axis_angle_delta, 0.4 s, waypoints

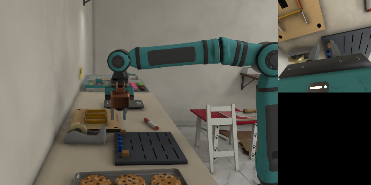R 597 -318 79, 0 -1 -100, -94 33 0, 36. Base. Camera 999 682 404, -43 -88 -20, -90 43 3

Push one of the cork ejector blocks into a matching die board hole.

position: -0.5 3.4 -1.8; rotation: 0.60 -0.12 -0.79 0.9
base: 0.0 0.0 0.0
